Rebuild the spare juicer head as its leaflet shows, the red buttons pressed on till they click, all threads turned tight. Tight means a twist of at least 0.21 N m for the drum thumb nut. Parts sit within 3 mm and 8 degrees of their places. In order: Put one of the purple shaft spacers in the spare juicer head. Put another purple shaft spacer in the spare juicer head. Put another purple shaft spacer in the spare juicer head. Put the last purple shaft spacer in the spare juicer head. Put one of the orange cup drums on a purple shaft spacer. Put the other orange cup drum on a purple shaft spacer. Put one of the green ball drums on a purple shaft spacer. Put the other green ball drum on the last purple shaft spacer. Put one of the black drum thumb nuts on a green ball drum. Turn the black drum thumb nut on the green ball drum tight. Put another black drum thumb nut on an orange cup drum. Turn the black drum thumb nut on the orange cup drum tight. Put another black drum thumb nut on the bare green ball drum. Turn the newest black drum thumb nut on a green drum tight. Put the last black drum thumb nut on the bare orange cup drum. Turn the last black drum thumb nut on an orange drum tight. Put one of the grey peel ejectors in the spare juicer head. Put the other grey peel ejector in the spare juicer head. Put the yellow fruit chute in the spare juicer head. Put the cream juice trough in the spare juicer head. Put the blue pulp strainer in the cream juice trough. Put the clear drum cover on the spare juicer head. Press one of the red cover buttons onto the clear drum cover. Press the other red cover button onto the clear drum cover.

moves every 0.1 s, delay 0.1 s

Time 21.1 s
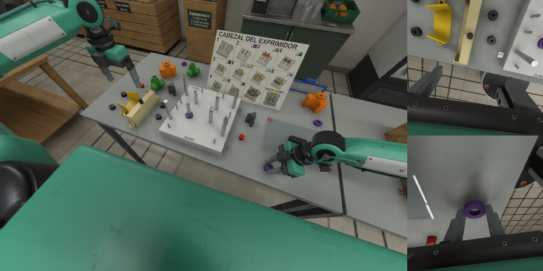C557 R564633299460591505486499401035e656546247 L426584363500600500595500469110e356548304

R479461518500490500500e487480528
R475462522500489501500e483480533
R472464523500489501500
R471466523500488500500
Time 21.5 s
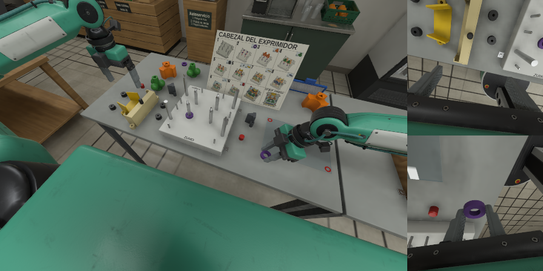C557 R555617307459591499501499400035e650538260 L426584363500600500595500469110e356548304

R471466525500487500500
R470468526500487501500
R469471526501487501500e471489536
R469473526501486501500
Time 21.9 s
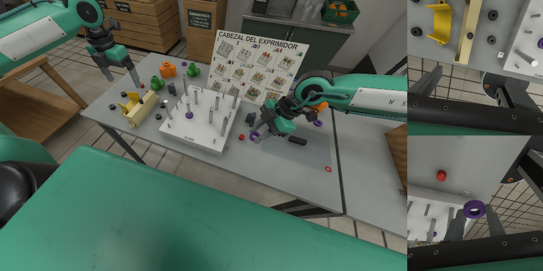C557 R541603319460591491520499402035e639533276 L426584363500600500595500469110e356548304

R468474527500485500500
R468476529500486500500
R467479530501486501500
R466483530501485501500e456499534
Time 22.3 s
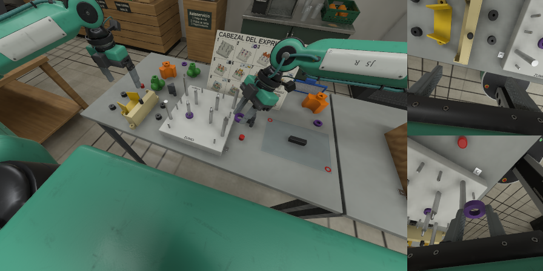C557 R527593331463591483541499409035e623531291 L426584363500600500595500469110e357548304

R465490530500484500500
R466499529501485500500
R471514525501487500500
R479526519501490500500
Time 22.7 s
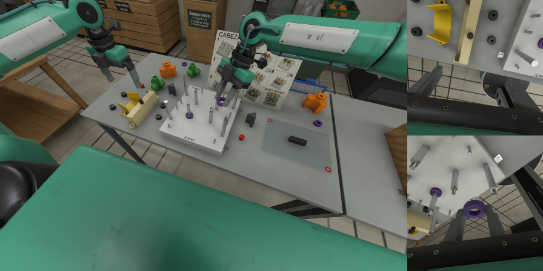C557 R512590345468591474561499421035e603534304 L427584363500600500595500469110e357548304

R489528510501495500500
R497522503
R501512499
R501503499500500500500
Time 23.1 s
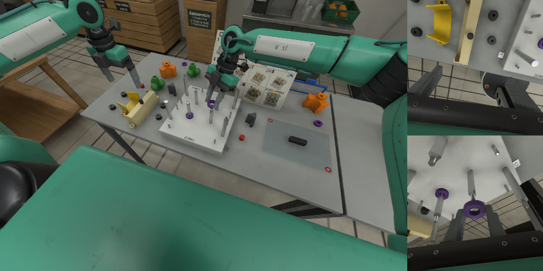C557 R508601349470591473566500425035e598540307 L427584362500600500595500469110e357548304

hold
hold
R500503499501500501500
R500508499
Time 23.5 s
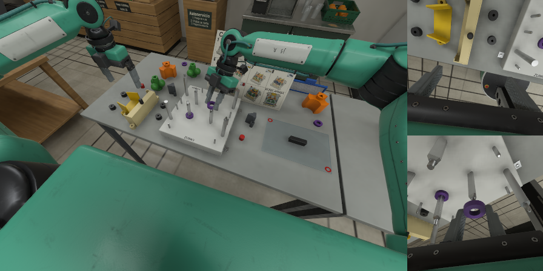C557 R507602349470591472567500425035e598541307 L427584362500600500595500469110e357548304

R500514498
R500519498500500501500e498510502
R500527499e496513503
R501535499
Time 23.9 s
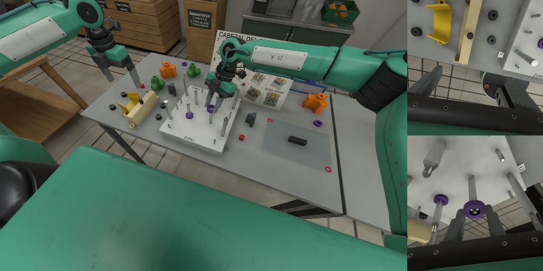C557 R507609349468591473567501425035e598545308 L427584362500600500595500469110e357548304

R501539499
R500535499
R500527499
R501518498
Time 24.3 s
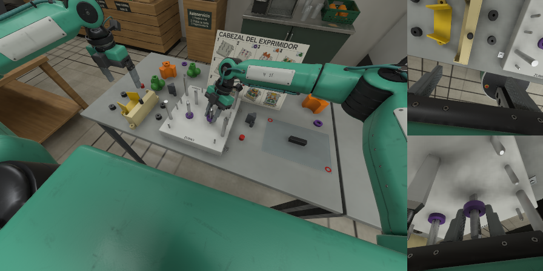C557 R507625349468591472567501425034e597554309 L427584362500600500595500469110e357548304

R501508499501500500500
R501502499
hold
hold
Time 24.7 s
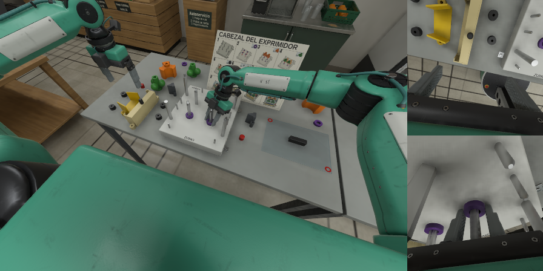C557 R507628349468591473567501426034e597555309 L427584363500600500595500469110e357548304

R501501499500500500516 L506500506499503500500
L512502513498507501500
L519504522496511502500
R501498499 L524505529495514503500
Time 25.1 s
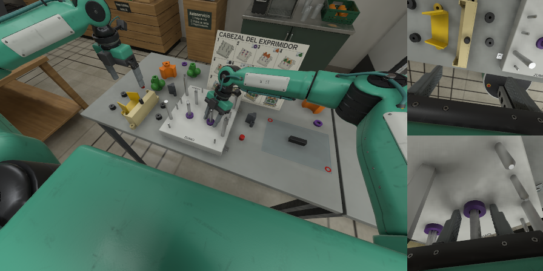C557 R507628349468591473567501426050e597555309 L431585368499600496592500460110e362546312

R501490499 L527506533494517503500
R501479499 L529507535494518504487e540492543
R500465499 L529506535495518505500e544490541
R501454497 L529506536496518505481
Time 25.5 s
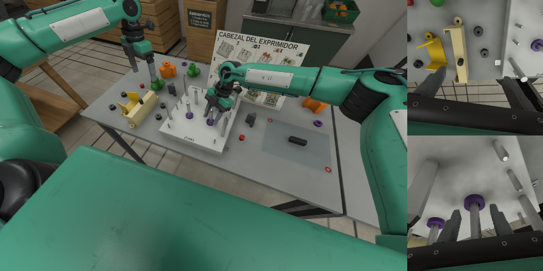C557 R507620349468591473567501426050e598551308 L443589384491599488578499438097e378542329

R508451495e508472495 L528506537496518505500
R516453492501500499500 L528506537496518505487
R528461486502500498500 L529506538496519506500
R539471481502500497500 L528506537497519506500
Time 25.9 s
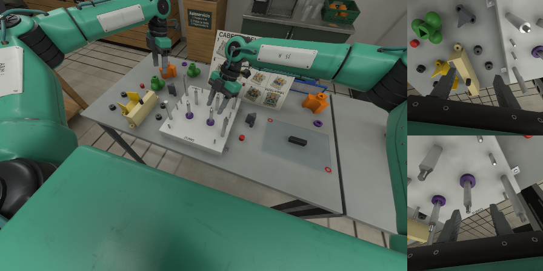C557 R514601346470592475567501426050e605538304 L455592401479597484558499419066e400541344

R545477480502500497500 L529505538498518506500
R547480478502500497500 L528506538498518507500e564500519
R548484478503500497500e537486471 L526506537499518507500e567501516
R549486478503500496500e535487469 L524504534499516506500e565504511
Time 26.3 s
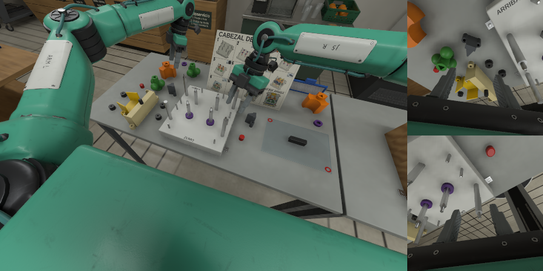C557 R533592337474594479566502425050e621531292 L467595418467593487534499406066e426541352

R549487477502500496500e534490467 L518503526500513505500
R549488477502500496500 L512501518501509504500
R548489478502500497500 L505500509501505502500
R548490478502500496500
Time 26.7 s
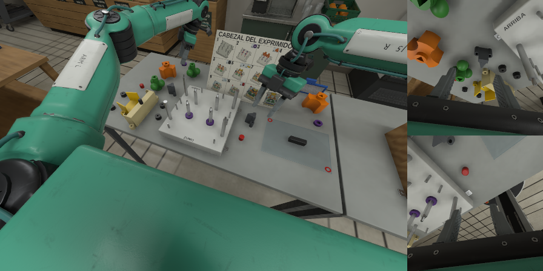C557 R554587328479596483566501425050e636528276 L473596426460591491521499402066e442543354

R548491478503500496500e527497461
R548492477503500496500e526499459
R549492477502500496500e524503459
R550492478502500496500e522505458
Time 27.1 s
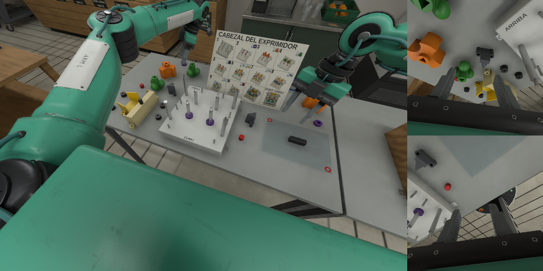C557 R576584319484598487566501425050e648528257 L473596427460591492521500402066e442543354

R549493478502500496500e519506458 L500499499
R549494478503500496500e517507457
R549494478503500496500e515509457
R549495477502500496500e512511459
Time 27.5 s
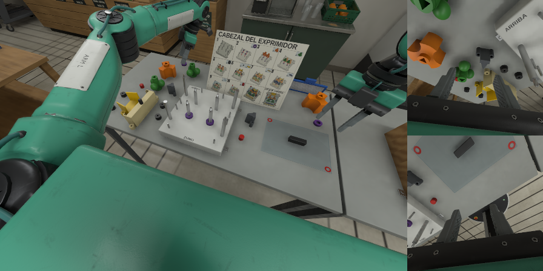C557 R597581310489599492566501425050e656531237 L473596427460591492521500402066e442543354

R549496477502500496500e510513459
R549497478502500496500e508513459
R548497478503500496500
R548498478503500496500
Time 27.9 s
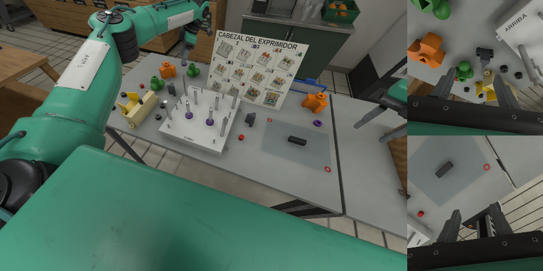C557 R619580301494600496566501425050e660537218 L473596427460591492521500402066e442543354

R547500479502500496500
R543502481502500496500
R532505485502501497500
R521507489
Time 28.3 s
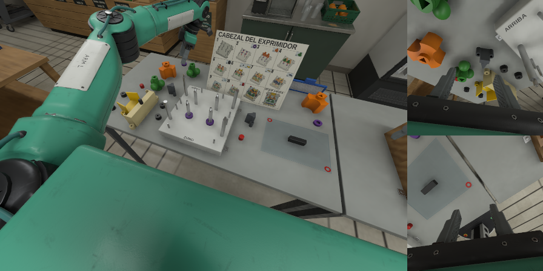C557 R637581293498600500566501425050e660544204 L473596427460591492521500402066e442543354

R510504495500500498500
hold
hold
hold
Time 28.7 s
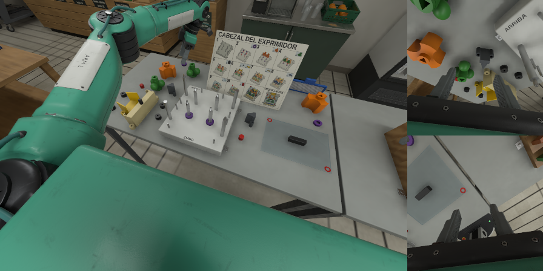C557 R640583292500600500566500425050e660545202 L473596427460591492521500402066e442543354

hold
hold
L498499499
R497498500 L496500499
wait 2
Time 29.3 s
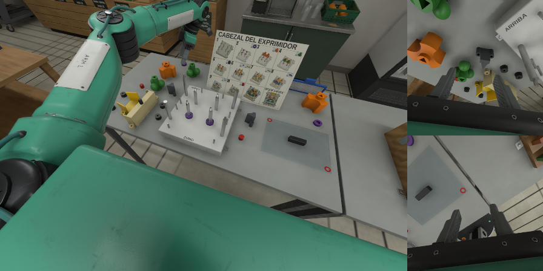C557 R640582292500600500566500425050e660545202 L472596427460591492521500402066e441543354

L499499499
hold
B501501500
B507503500
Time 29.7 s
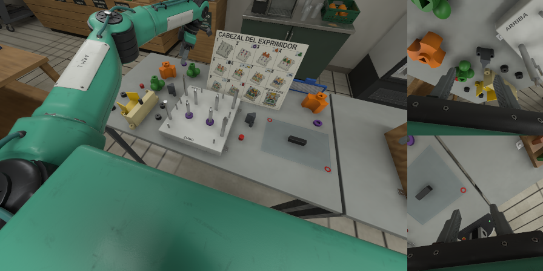C557 R640582292500600500566500425050e660545202 L472596427460591492521500402066e441543354

B516508500
B527513500
B536517500
B543520501
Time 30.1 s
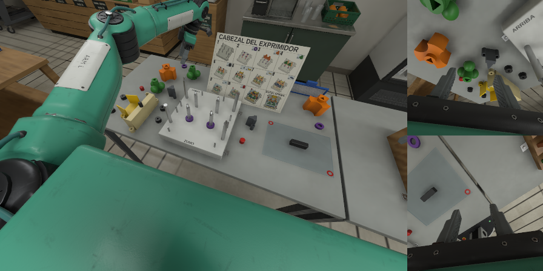C557 R640582293500600500566500425050e660545207 L472596428460591492521500402066e442544358

B549523501
B552525500
B553525500
B552524500
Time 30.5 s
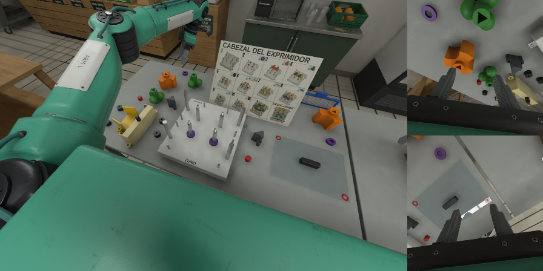C557 R640583292500600500566500425050e660545206 L472597427460591492521500402066e441543357

B549523500
B544521500
B538518501
B528513501
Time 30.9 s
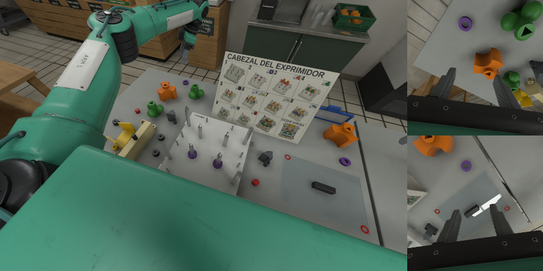C557 R640582292500600500566500425050e660545203 L472597427460591491521500402066e441543355

B518509500
B508504500
hold
hold
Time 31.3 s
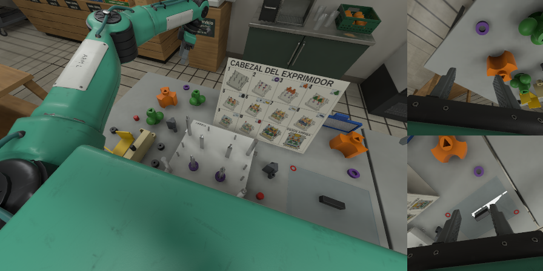C557 R640582291500600500566500425050e660545201 L472596426460591491521500402066e441543353

hold
hold
hold
hold
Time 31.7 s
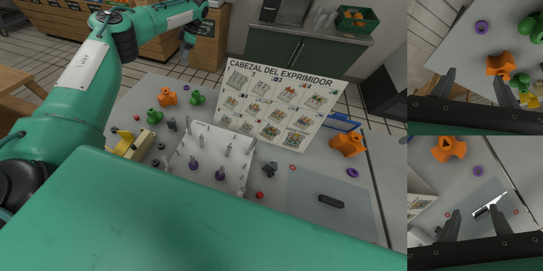C557 R640582292500600500566500425050e660545202 L472596427460591491521500402066e441543354

hold
R500508499499499501500 L499507498
R503518500497498503500 L499517498
R505530501495497506500 L499528499
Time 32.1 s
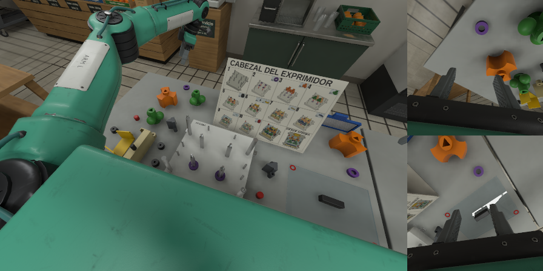C557 R640585292499600499567500426050e660546203 L472599427460591492521500402066e441545355

R506540501494496507507 L500536499
R508545500493495508500 L500542498
R509547499492495508508 L500544497
R509548499492495508500 L500543497e509522499
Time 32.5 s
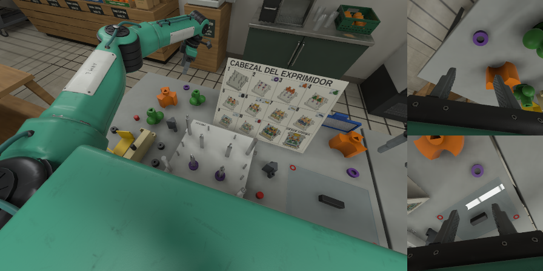C557 R644603292487598488571501430065e661548207 L472615427460591491521500402066e442555355

R508547500492495507500e501502525 L500539497e511520499
R508544500492496507500 L500529498e510517498
R508540500493496506500 L499520498e507514498
R506532500494497505500 L499510498e505508498
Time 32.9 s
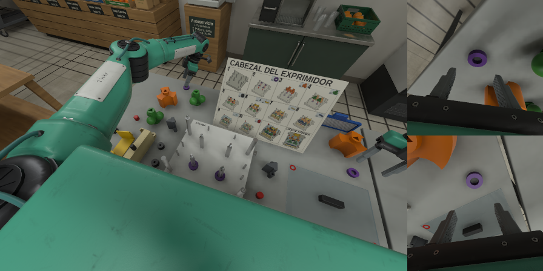C557 R648624293477594474576500435066e661550217 L473631426460591491521500402066e444562354

R504522500496498503500 Le505504499
R501510499
R500502499500499500500
hold
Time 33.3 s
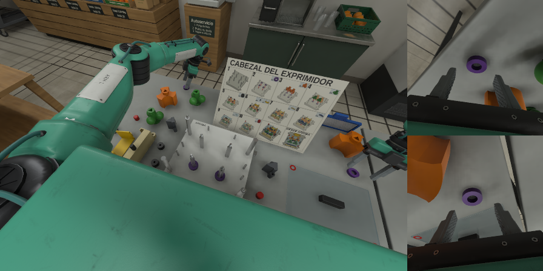C557 R650632293474591469578500437066e661551221 L473632426460591492521500402066e444562354

hold
hold
hold
L498506499500500499500
L497513498
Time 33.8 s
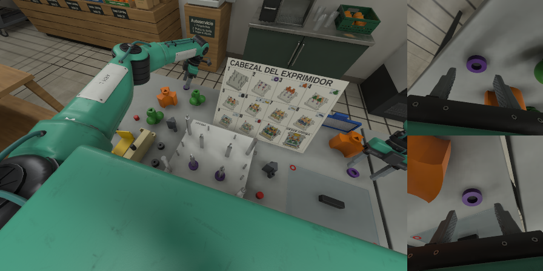C557 R650632293475592469578500438066e661552221 L473633426460591492521500402066e444562354

L497514498
L498511499
L499505499
hold
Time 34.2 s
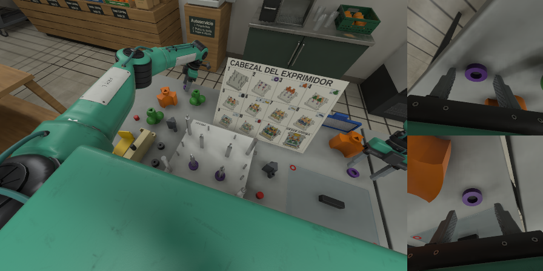C557 R650632293475592469578500438066e661551221 L473638426460591491521500402066e445565354

L499499499500500500460
R498499499 L499500499500500500460
L499500499500500499460
L498499499500500499462
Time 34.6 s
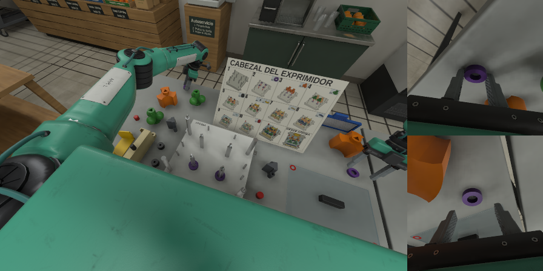C557 R650632293475592469578500438066e661552221 L473638426461592491521500402037e445565354

hold
hold
L499491498
L499481496
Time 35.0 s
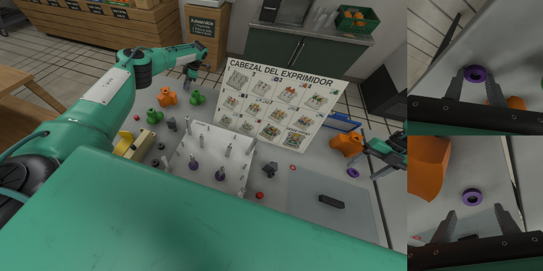C557 R650632293475592469578500438066e661552221 L472637426461592491521500402037e444565354

L501470487501500500500e485481503
L504465477e476477501
Re499501504 L506465468e475478500
L507468461e475481499
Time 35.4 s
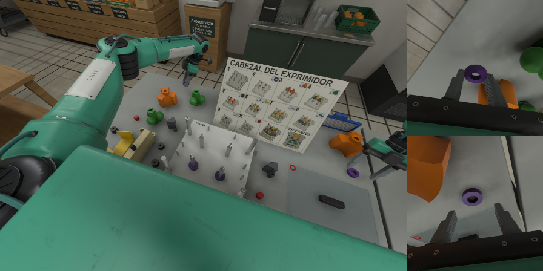C557 R650632293475592469578500438066e661551221 L475623417461592493520501402037e433555354

L508471458e479483498
L509473456
L509476455
L510477454e488488497
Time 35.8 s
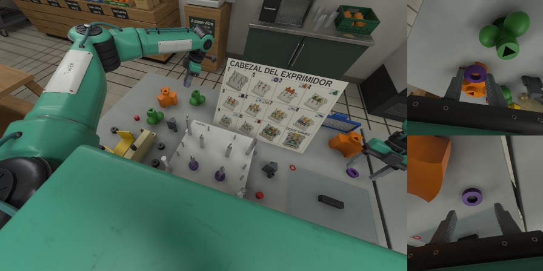C557 R650633293475591469578500438066e661551221 L479613399461592493520501402037e423548353

L510479453e493480497
L509480453e496477497
L510481452e498473496
L510483452498500500500e502478497
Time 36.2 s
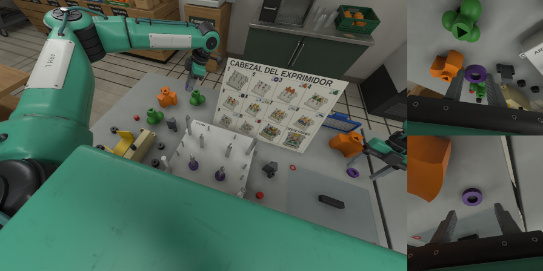C557 R650633293475592469578500438066e661551221 L484604379461592493520501402036e419538351

L510484451e502486498
L510485451e504482497
L510486451e508475496
L510487451
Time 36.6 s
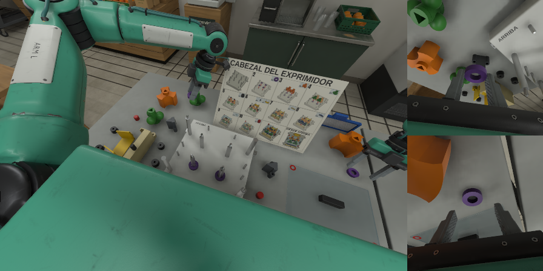C557 R650632293475592469578500438066e661551221 L488598358461592493520501402036e420529349

L511489450
L511492450
L511494450e516492501
L510497450e520492501
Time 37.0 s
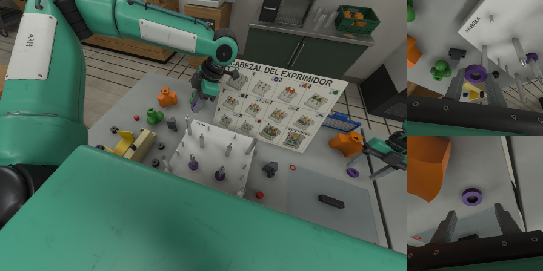C557 R650632293475592469578500438066e661551221 L493594337461592493520501402036e424525349

L510503452e521498503
L509510458e523503504
L506516471
L502517484
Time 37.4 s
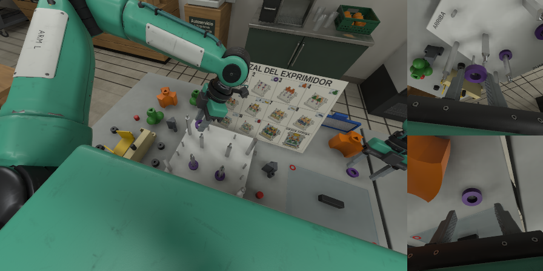C557 R650633293475592469578500438066e661551222 L497598320460591492520500402036e433525350

L500511494
hold
hold
hold
L499499499
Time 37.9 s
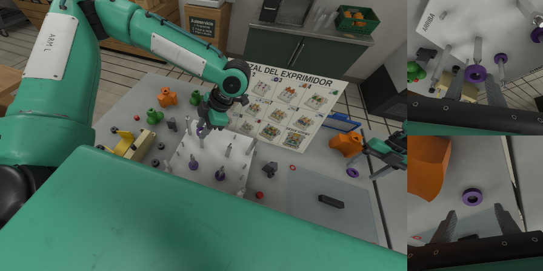C557 R650633293475592469578500438066e661551222 L498601319461592492520500402036e434526351

hold
L499499500
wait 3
L499504499500500501500
L499510499
L499515499
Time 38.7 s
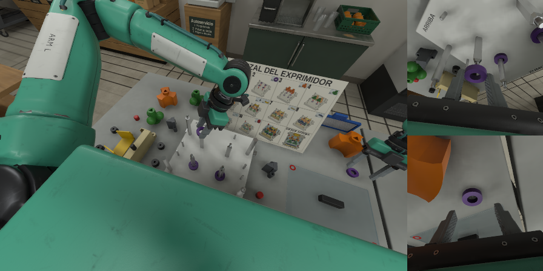C557 R650633293475592469578500438066e661551222 L498602319460591492520500402036e435528351

L499519499
L498528499
L498535499e508519504
L499538499e510522504
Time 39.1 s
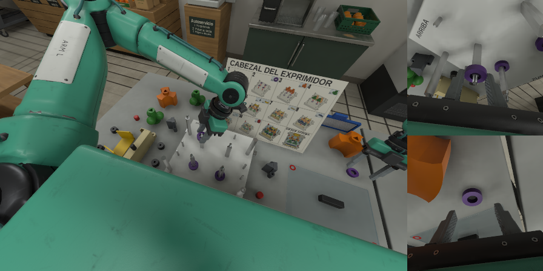C557 R650633293475592469578500438066e661552222 L498613319459591492520500402036e437534353

L499535499e507521504
L499527499e505517503
L499518499e503512502
L499508499e502506501
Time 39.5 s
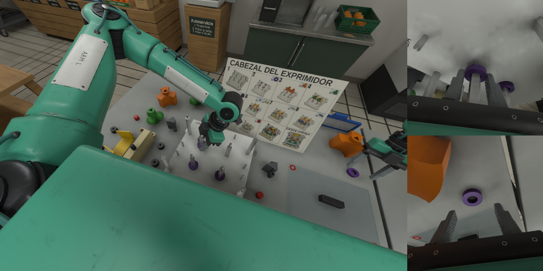C557 R650633293475592469578500438066e661551221 L498627319460591492520500402036e440542354

Le501502500
hold
hold
R499506501
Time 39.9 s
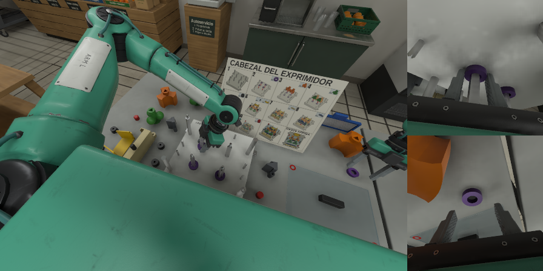C557 R650632293475592469578500438066e661551222 L498628319459591492520500402036e440542354

R499513502
R499514502
R499511500
R499506499
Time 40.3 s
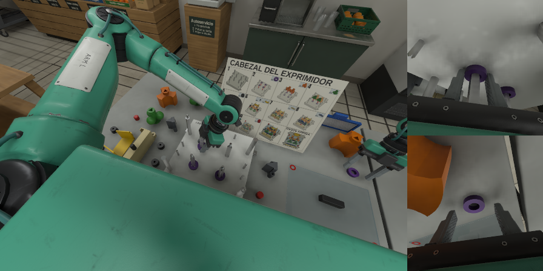C557 R650638294475591469578500438066e661553224 L498628319460591492520500402036e440542354

hold
hold
R499499499500500500460
R499499499500500500460
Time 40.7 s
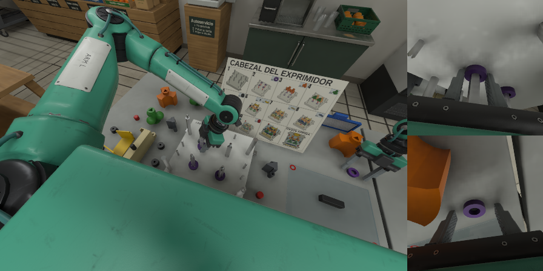C557 R650639294475592469578500438064e661553224 L498628319460591492520500402036e440542354

R499499500500500500460
R499499500500500500463
hold
hold
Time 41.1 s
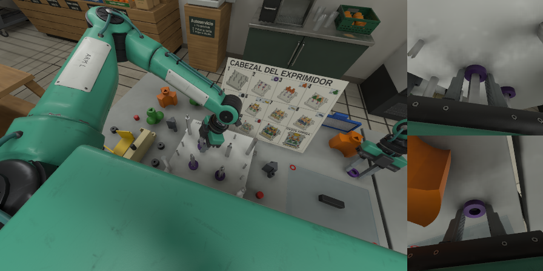C557 R650639294474591469578501438036e661553224 L498628319460591492520500402036e440542354

R496490499 L499501499500499500514
R492481500500499499500
R479475502500497499500
R466473504500495500500 L498499501
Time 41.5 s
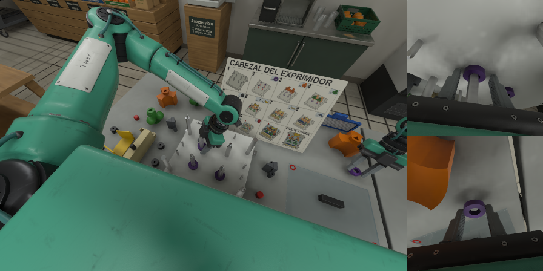C557 R645633294476592468579500439036e661552223 L498628319459591491521500402050e440542355

R458472505500493501500 L498491501
R454473504500493501500e498490514 L498480500
R453475504500493500500 L499467499
R453476504500493500500 L499458499
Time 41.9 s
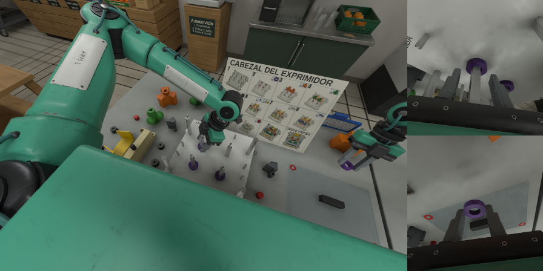C557 R627622296479592466585500448036e660548227 L498620319460591491521500402050e438537353

R453476504499493501500 L499453500e492471494
R452477504499493501500 L498451502
R452478505500492500500 L494453510500500499500
R451479505500492500500e492488531 L487459519501500497500
